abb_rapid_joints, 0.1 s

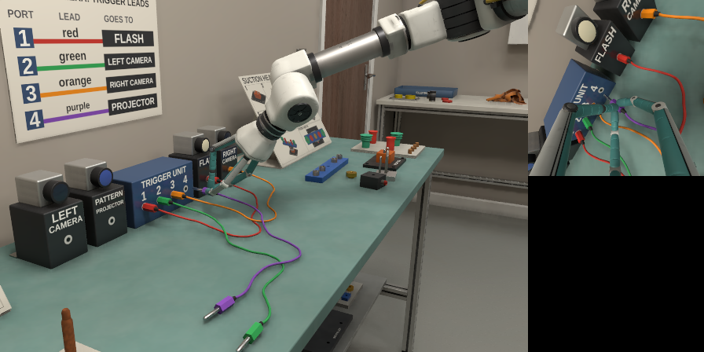R joints 84 31 -107 75 -128 34 53, 772 -83 52, 67 20 -72, -69 -21 -70, 1, tips 0 -1 193, 10 2 198, -10 3 198. Torso joints 438. Base. Camera -27 539 371, 68 -67 -28, -70 -71 0
MoveAbsJ [84.1,31.2,-107.3,75.4,-127.6,34.0,53.2], vmax, fine, tool0;
g_MoveTo 1.2;
Set_thumb [0.0,-0.8,192.8];
Set_index [10.0,1.6,197.9];
Set_middle [-9.6,2.8,197.7];
Set_torso [437.5];
Set_base [0.0,0.0,0.0];

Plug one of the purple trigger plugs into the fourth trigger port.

MoveAbsJ [83.6,30.7,-107.3,73.8,-127.0,32.6,52.1], vmax, fine, tool0;
g_MoveTo 23.7;
Set_thumb [0.0,9.5,188.8];
Set_index [-19.3,-11.6,182.9];
Set_middle [19.3,-11.2,182.7];
Set_base [-0.1,0.0,0.0];
